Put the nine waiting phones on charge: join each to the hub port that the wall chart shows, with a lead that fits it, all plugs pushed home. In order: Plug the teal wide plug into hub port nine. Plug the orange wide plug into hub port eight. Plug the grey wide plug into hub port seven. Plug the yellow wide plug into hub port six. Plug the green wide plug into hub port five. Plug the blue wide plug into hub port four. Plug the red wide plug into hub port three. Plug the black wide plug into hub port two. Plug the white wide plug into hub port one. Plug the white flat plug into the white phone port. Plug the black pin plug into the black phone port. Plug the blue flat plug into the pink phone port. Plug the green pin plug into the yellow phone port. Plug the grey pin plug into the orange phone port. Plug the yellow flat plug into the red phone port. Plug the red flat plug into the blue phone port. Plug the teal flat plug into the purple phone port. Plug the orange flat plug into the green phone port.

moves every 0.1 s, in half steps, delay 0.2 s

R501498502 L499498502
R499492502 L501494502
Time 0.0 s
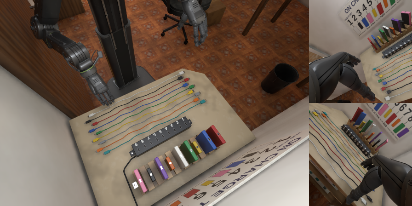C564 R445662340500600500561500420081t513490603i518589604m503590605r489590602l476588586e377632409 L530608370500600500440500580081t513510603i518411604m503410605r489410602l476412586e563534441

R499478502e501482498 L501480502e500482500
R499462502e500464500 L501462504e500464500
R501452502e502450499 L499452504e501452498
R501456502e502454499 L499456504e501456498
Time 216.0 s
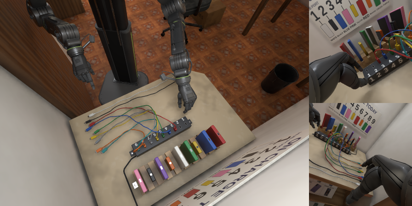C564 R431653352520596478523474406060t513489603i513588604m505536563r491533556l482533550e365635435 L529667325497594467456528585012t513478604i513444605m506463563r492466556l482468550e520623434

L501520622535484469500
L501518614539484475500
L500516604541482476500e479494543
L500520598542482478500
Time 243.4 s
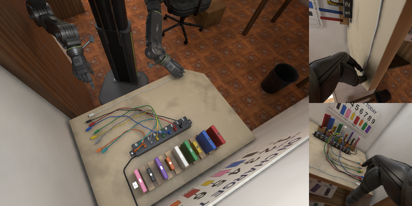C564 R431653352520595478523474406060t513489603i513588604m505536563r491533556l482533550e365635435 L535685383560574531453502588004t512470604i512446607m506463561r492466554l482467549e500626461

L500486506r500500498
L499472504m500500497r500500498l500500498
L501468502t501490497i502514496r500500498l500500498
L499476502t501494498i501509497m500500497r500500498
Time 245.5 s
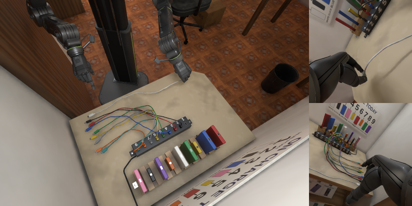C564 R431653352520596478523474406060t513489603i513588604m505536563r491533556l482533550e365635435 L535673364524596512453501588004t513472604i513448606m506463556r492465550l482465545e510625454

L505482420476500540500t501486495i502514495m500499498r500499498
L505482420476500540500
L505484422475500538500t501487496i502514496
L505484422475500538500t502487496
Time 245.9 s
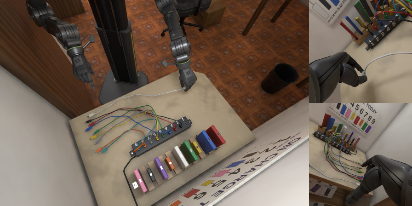C564 R431653352520596478523474406060t513489603i513588604m505536563r491533556l482533550e365635435 L535671350501600499452501588004t513472604i513448606m506463554r491464548l482465543e514625445

L503486422476500540500
L503486422476500540500
L503488422476500540500
L506488424476500540500
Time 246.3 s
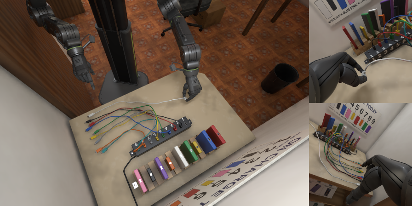C564 R431653352520596478523474406060t513489603i513588604m505536563r491533556l482533550e365635435 L535668335477596486452501588004t513472604i513448606m506462553r491464547l482465543e518625435

L504492426476500540500
L505498430476498540500
L503504435475498538500
L504514447477498538500
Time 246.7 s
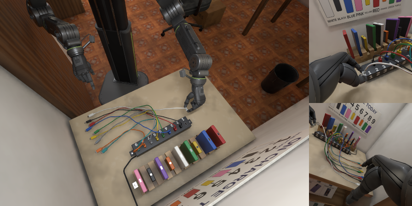C564 R431653352520596478523474406060t513489603i513588604m505536563r491533556l482533550e365635435 L535666321455585474452501588004t513472604i513448606m506462553r491464547l482465543e520624424

L501522460480500533500
L500520477486500523500
hold
hold
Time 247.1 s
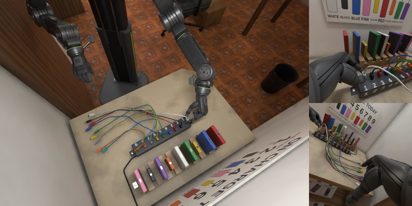C564 R431653352520596478523474406060t513489603i513588604m505536563r491533556l482533550e365635435 L535668311438569464451502587004t513472604i513448606m506462553r491464547l482465543e518623412

Lt501489497i502512496
L497498503t501493498i502508497
Li501507498m500501501r500500501l500500501
Lm500501502r500501502
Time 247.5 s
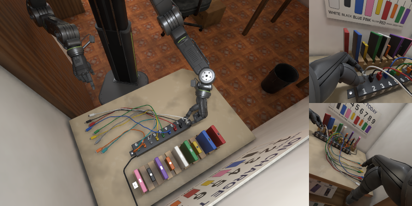C564 R431653352520596478523474406060t513489603i513588604m505536563r491533556l482533550e365635435 L535669309434565461451502587005t513472604i513448606m506462553r491464547l482465543e517623408

Ll501500502
Lm500500502
L499498502t501491497i502509497
L499502504499496504500t501490497i502510497
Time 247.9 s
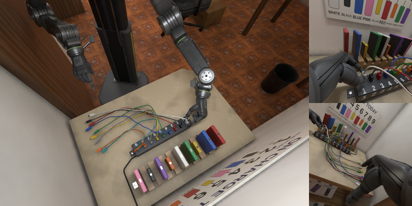C564 R431653352520596478523474406060t513489603i513588604m505536563r491533556l482533550e365635435 L535669309434565461451502587004t513472604i513448606m506463554r492465549l482465544e516623408

L502508506499494511500m500500499r500500499l500500499
L502510506t501490497
L502508506498496507500r500499499
L497506505499488502500
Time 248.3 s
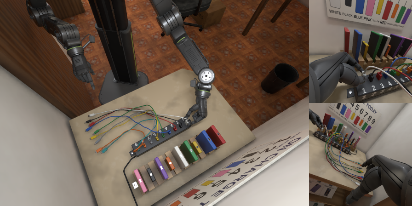C564 R431653352520596478523474406060t513489603i513588604m505536563r491533556l482533550e365635435 L535670309433563460450501586004t513472604i513448606m506463555r492465549l482465545e516623408

L495504505500480500500
L497504505500492500500
L498502501499512498500t501488496i501512496m499499499r500500499l500500499
L501504498500528500500t501486496i501514496
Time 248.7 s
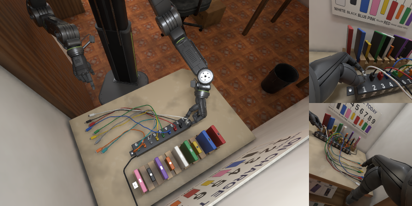C564 R431653352520596478523474406060t513489603i513588604m505536563r491533556l482533550e365635435 L536671310434561456445500583004t513472604i514448606m506463554r492464548l482465544e515624409

L501502496500530500500t502484495i502515495m500500499
L500502500500512500500t502483494i503517494m500500499
L497502505500492500500t501482493i503519493
L496500507499484498500t500481492i503520492l500499500
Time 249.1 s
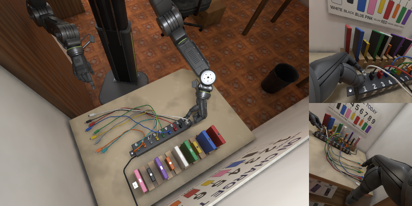C564 R431653352520596478523474406060t513489603i513588604m505536563r491533556l482533550e365635435 L536671309430561462453501588004t514471604i513448606m505462553r492464547l482465543e516621404

Lt500482493
hold
hold
hold
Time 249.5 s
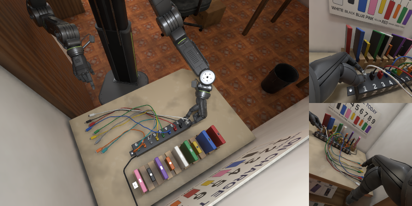C564 R431653352520595478523474406060t513489603i513588604m505536563r491533556l482533550e365635435 L536671310432561459449501586003t514471604i513448606m505462553r492464547l482465543e516623407

hold
hold
L495502504502498499500t501474487i505527487
L493502504502496499500t502470485i506531485
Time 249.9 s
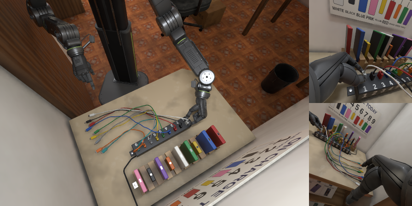C564 R431653352520596478523474406060t513489603i513588604m505536563r491533556l482533550e365635435 L536671310432561459449501586003t514471604i513448606m505462553r492464547l481465543e515623407

L493504504t502470484i506531484
L493508504500498500500
L493510506498496499500i506532483
L495512505496496499500
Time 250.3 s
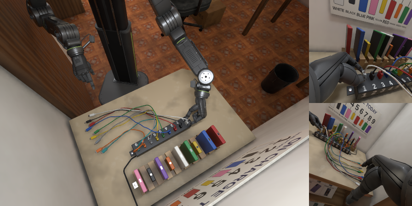C564 R431653352520596478523474406060t513489603i513588604m505536563r491533556l482533550e365635435 L535672310433561458448501585003t513470604i513448606m505462553r492464547l481465543e515623408

L497512505500498500500
L499514502504502501500
L498512501507506502500
L496512499507508504500
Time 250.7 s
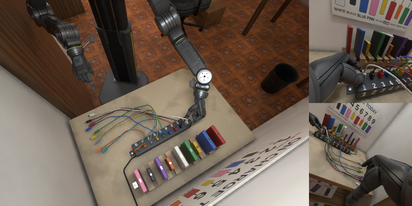C564 R431653352520595478523474406060t513489603i513588604m505536563r491533556l482533550e365635435 L535672310434561456446503584002t514469604i513448606m505462553r492464547l481465543e514624408

L494510500504504501500
L492510502500498500500
L493510504
L493510506t500472486i506533483
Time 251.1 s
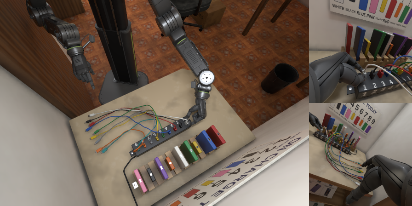C564 R431653352520595478523474406060t513489603i513588604m505536563r491533556l482533550e365635435 L535673310432561460449500586002t515469604i513447606m505462553r492464547l481465543e515622405

hold
L495510504502500499500
hold
hold
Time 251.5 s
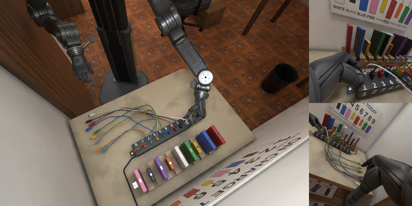C564 R431652352520595478523474406060t513489603i513588604m505536563r491533556l482533550e365635435 L535673310433561458447501585002t515469604i513447606m505462553r492464547l481465543e515623407

L495504504t499477489i505529486
L495500504t498484493i503521492
L495500504t499494498i501508498
Lt501500500i500499500
Lt501501500
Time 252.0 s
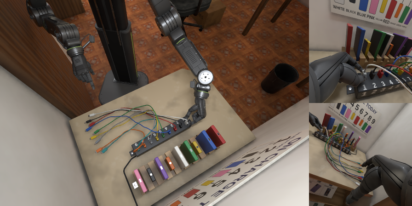C564 R431653352520596478523474406060t513489603i513588604m505536563r491533556l482533550e365635435 L535673310433561458447501585003t514470604i514447606m505462553r492464547l481465543e515623407

Lt500501500i499499500
Lt500502500i500499500
Lt500505500i500496499m500500501r500501501l500501501
Lt499505500i500497498m500499503r500501504l500500502
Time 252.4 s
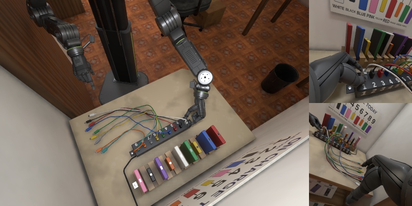C564 R431653352520596478523474406060t513489603i513588604m505536563r491533556l482533550e365635435 L535673310433561458448500585006t515472604i513445607m505462553r492464547l481465543e515624408

Lt498504500i499500499m500500505r500501503l500501503
Lm500500505r500502503l501502505
L499496502501500498500m500501504r500502503
L498492501507502488500i500502500l500500502
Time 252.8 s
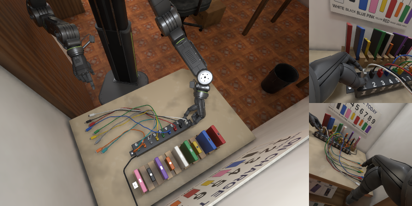C564 R431653352520596478523474406060t513489603i513588604m505536563r491533556l482533550e365635435 L535673310433561458447500585012t514477604i513442605m505462557r492465551l481465545e515624408

L496486499512504478500m500500502r500500502l500500501
L495482497516506469500m500500502l500500501
L493480496519506465500r500500501
L495480495519506465500r500500501
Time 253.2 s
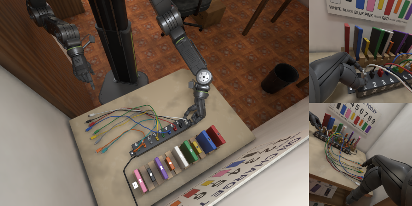C564 R431653352520596478523474406060t513489603i513588604m505536563r491533556l482533550e365635435 L535672310437568462449500586011t513477604i513444605m505463560r492467553l482467549e516623409

L493482496521506465500m500500501l500500501
L493482498521506465500r500499501
L493484498520506467500e519486495
L496488499512504478500m500501501
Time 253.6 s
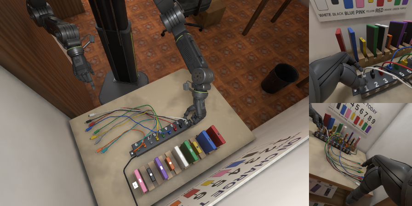C564 R431653352520596478523474406060t513489603i513588604m505536563r491533556l482533550e365635435 L534670309452583473452500588011t513477604i513444605m505463561r492467555l482467550e519622411

L498492501507502488500
hold
hold
hold
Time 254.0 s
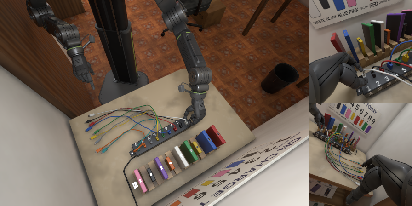C564 R431653352520596478523474406060t513489603i513588604m505536563r491533556l482533550e365635435 L534669309462591480454500589011t513477604i513444605m505464562r492466555l482467550e522620411

L494498502
L492498500t499499501i500503500
Lt500497501i501505500
Lt500496500i501506500
Lt500494500i500506500
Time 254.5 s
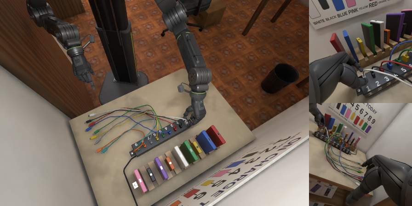C564 R431653352520596478523474406060t513489603i513588604m505536563r491533556l482533550e365635435 L534669309463591481454500589010t513477604i513446606m505464562r492466555l482467550e522620410

Lt500495500i500506500
Lt500495500i501506500
Lt500495500i501506499
Lt500495500
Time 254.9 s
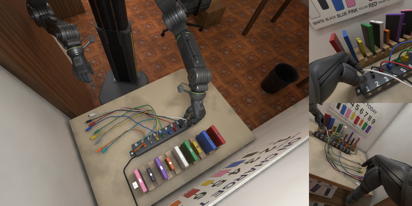C564 R431653352520596478523474406060t513489603i513588604m505536563r491533556l482533550e365635435 L534669309463591481454500589000t513471605i513453606m505464562r492466555l482467550e521620410

Lt500496499i501505499
Lt500491497i501510497m500500498r500500499l501500499
Lt501487495i502515495m500500497r500500497l501500498
hold
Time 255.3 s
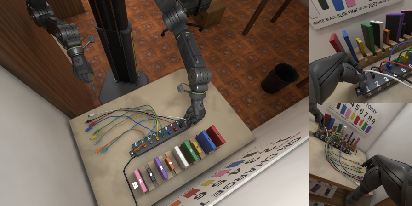C564 R431653352520596478523474406060t513489603i513588604m505536563r491533556l482533550e365635435 L534669309463591481454500589000t513469605i514455606m505464562r492466555l482467550e521620410

Lm500500497l501500498
Lm500500497r500500498l500500498
Lt501491497i502510496r500500498l500500498
Lt500493498i501508498m500500497r500500498l500500498
Lr500499498
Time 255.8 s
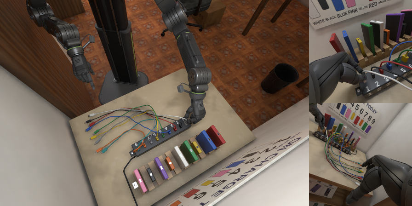C564 R431653352520596478523474406060t513489603i513588604m505536563r491533556l482533550e365635435 L534669309463591481454500589000t513469605i514457606m505464557r492466552l482467547e521620410

Lt501493498m500499499l500499499
hold
L499500502498498501500
L501500504498496501500
